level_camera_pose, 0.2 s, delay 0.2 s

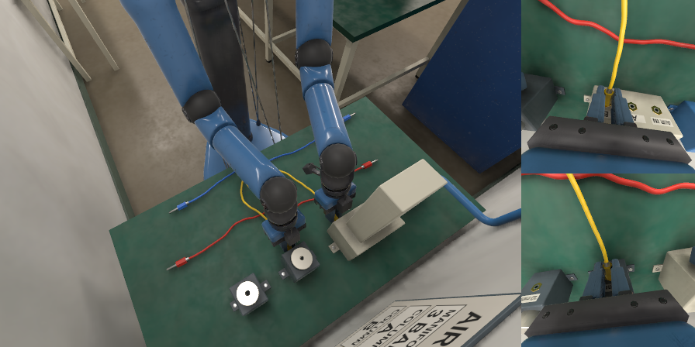R 49 715 157, 13 97 -23, 86 1 51, 17. L 182 715 236, 14 97 -22, 86 0 51, 17. Base. Camera 767, -3 89 46, 100 3 0
R512679289513597477586501551017 L546679309514597478586500551017 B500500500

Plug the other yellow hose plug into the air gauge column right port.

R512679289513597478586501551028 L545678309514596477586500551028
